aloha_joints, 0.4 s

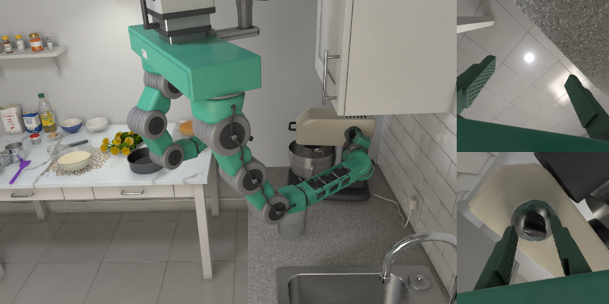R joints -4 21 -4 79 100 -59 53, 658 0 290, 58 82 0, -39 28 -88, 46. L joints 21 -40 49 87 40 -119 19, 316 357 63, 0 0 -100, 0 -100 0, 104. Torso joints 586. Base. Camera -375 -1139 1027, 35 81 -47, 90 -42 -6
[0.365, -0.695, 0.858, 1.518, 0.701, -2.072, 0.336, 1.00, -0.075, 0.366, -0.065, 1.385, 1.754, -1.033, 0.927, 0.45, 0.586, 0.000, 0.000, 0.000]

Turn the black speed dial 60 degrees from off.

[0.365, -0.695, 0.858, 1.518, 0.701, -2.072, 0.336, 1.00, 0.055, 0.183, -0.027, 1.580, 1.799, -1.203, 1.027, 0.85, 0.586, 0.000, 0.000, 0.000]
